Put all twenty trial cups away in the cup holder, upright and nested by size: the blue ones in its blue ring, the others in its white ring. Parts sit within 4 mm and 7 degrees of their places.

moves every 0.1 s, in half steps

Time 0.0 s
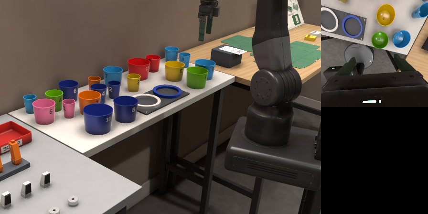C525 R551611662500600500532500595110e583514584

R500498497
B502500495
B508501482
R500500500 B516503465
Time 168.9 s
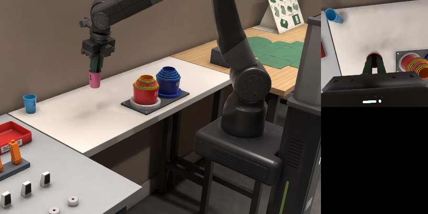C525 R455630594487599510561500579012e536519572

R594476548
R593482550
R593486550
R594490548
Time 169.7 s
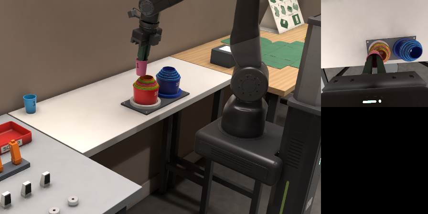C525 R493625614487599509561500579012e566511575

R530500517
R513500507
hold
hold
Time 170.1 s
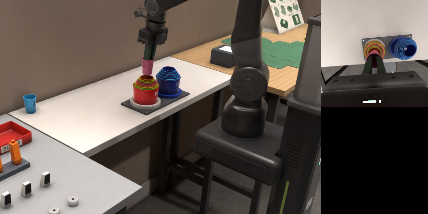C525 R497625616488599510561500579012e568511575

hold
hold
R500500500
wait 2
R500512500
R499528501
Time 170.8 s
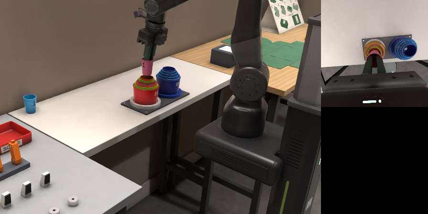C525 R496626616488599510561500579012e567511575

R500538500
R500540500
R500544500
R501548501
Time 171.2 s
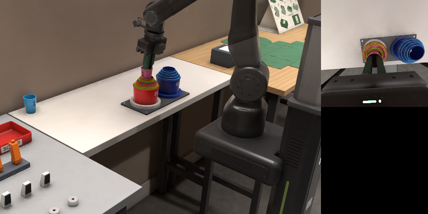C525 R496635616488599510561500579012e560512577

R503540500
R501528499
R501514499
hold
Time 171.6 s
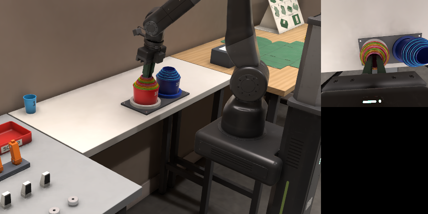C525 R496642616488599510561500579012e554513579

hold
hold
R500500500500500500497
hold
hold
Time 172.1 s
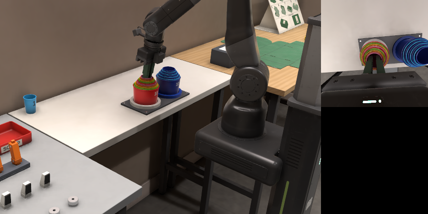C525 R496642616488599510561500579007e554513579

R503498500500500500497
hold
hold
R500492500
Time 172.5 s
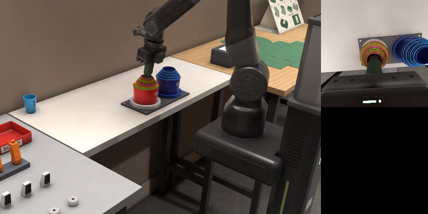C525 R496642616488599510561500579000e554513579

R500472500
R494450497
R480438492
R457442488
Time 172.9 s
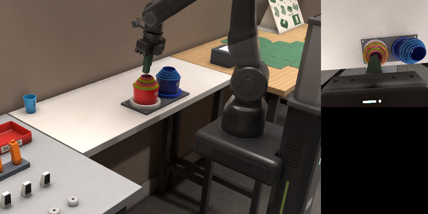C525 R494632615488599510561500579000e561512577

R430462479
R408480473
R398494469
R398500469
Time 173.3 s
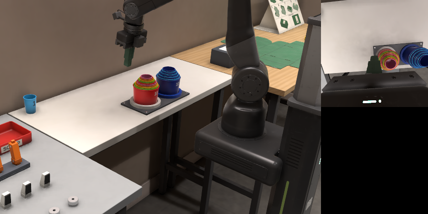C525 R476627610488599510561499579000e551514576

R400502467
R400502470
R400504470
R401506469
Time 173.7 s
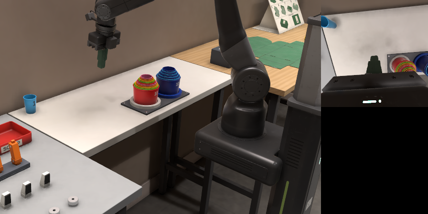C525 R453628603489599510561499579000e535520575

R401508469
R401508469
R401510472
R402514470
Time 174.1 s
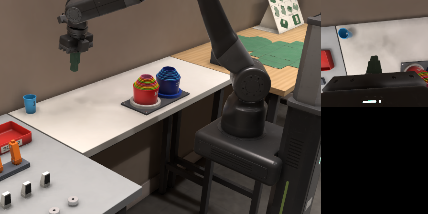C525 R431630597489599510561499579000e518530573

R404520472
R405524470500500503500
R407532471
R415540474
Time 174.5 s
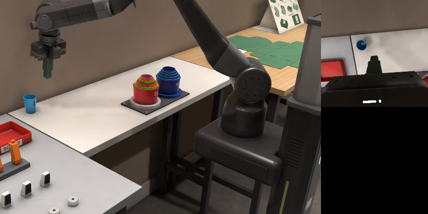C525 R409636590488599510562499579000e501544570

R430550479
R451552485
R474546493
R490532499
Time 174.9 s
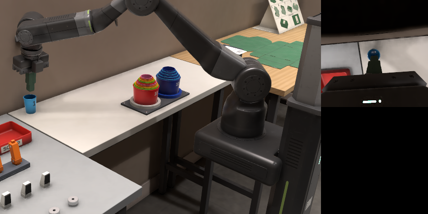C525 R397647587488599510562499579000e491557568

R499514499
hold
R503498500
hold
hold
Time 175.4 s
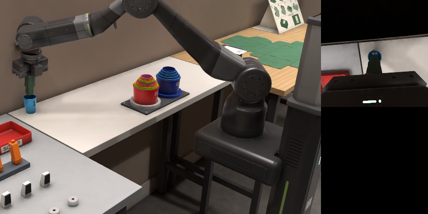C525 R397649587488599510561500579000e490558568

hold
R504496501
hold
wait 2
R501512501
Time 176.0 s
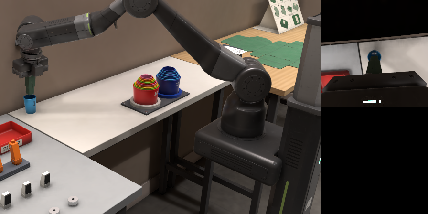C525 R397649587488599510561500579000e490558568

R501528501
R503532500
R503526500
R503514500
